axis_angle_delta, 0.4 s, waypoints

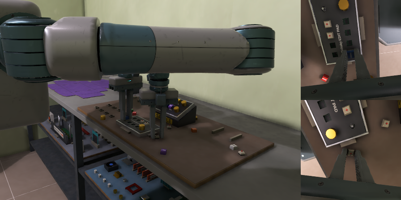R 482 -118 33, 0 0 -100, 89 -45 0, 22. L 462 60 53, 0 0 -100, -100 0 0, 18. Base. Camera -46 -742 397, 60 75 -28, 79 -61 3

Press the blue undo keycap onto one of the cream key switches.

right position: -0.1 0.0 -0.1; rotation: 0.25 -0.97 0.01 0.5; gripper: 1.9
left position: 0.0 0.0 -0.1; rotation: -0.50 -0.87 -0.02 0.1; gripper: 3.3
base: 0.0 0.0 0.0
